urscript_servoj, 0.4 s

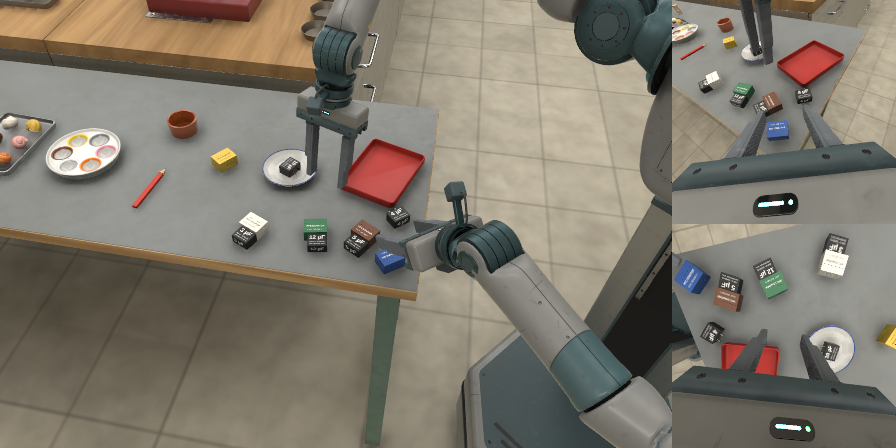R joints 14 106 -48 121 -95 45 5, 365 -575 68, 14 4 -99, 33 -95 1, 62. L joints 53 -5 -83 98 -122 53 -6, 363 -363 72, -15 -76 -63, -98 20 -1, 69. Torso joints 767. Camera 880 86 843, -42 -52 -74, -77 63 0
servoj([0.2395, 1.8553, -0.8444, 2.1112, -1.6558, 0.7794, 0.0911]) # right
rq_move(132) # right
servoj([0.9200, -0.0894, -1.4509, 1.7104, -2.1286, 0.9184, -0.1082]) # left
rq_move(118) # left
set_torso([0.767])

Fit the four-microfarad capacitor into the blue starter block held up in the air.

servoj([0.2236, 1.8641, -0.8444, 2.2325, -1.6898, 0.7788, -0.1856]) # right
servoj([0.9361, -0.0490, -1.4408, 1.7071, -2.0631, 0.9038, -0.1722]) # left
